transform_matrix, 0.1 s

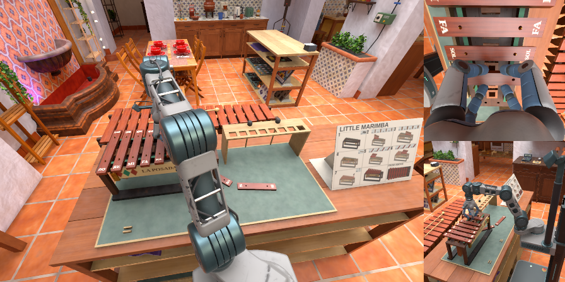R 565 238 267, -1 0 -100, 71 -70 -1, 45, tips 0 -30 156, 29 0 157, 0 34 157, -33 0 157. Base. Head -8 43. Camera 23 150 723, 73 -10 -68, -14 -99 0
matrix: 0.700 0.715 -0.006 0.565 0.715 -0.700 0.002 0.238 -0.002 -0.006 -1.000 0.267; gripper: 0.045; thumb: 0.000 -0.030 0.156; index: 0.029 0.000 0.157; middle: 0.000 0.034 0.157; ring: -0.033 0.000 0.157
base: 0.000 0.000 0.000
head: -0.138 0.749

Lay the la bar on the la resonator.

matrix: 0.706 0.708 0.003 0.567 0.708 -0.706 0.001 0.237 0.003 0.002 -1.000 0.262; gripper: 0.030; thumb: 0.000 -0.012 0.149; index: 0.001 -0.001 0.143; middle: -0.002 0.005 0.144; ring: -0.003 -0.001 0.143
